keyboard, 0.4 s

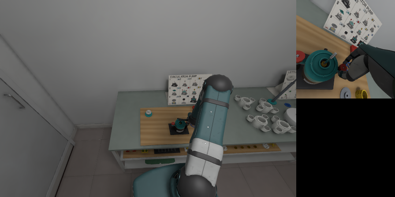R 322 868 548, 0 100 -1, 37 1 93, 13, tips 14 27 124, 16 66 125, 5 45 77. Camera 1739, 0 73 68, 100 0 0

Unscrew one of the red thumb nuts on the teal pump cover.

> x13 thumb -3 12 -4 index 3 -13 -4
